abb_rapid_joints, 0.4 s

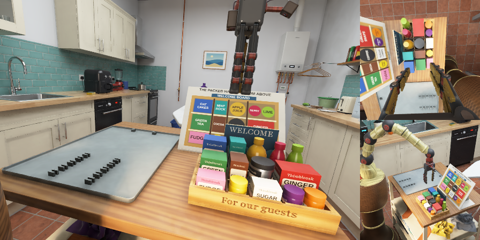R joints 41 18 24 84 0 53 -131, 493 -400 287, 0 0 -100, -100 0 0, 60. Torso joints 361. Base. Camera 39 -360 288, 95 22 -22, 24 -97 7
MoveAbsJ [41.0,18.0,24.4,84.4,0.1,52.9,-130.9], vmax, fine, tool0;
g_MoveTo 60.0;
Set_torso [361.5];
Set_base [0.0,0.0,0.0];

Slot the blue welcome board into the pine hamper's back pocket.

Stop;
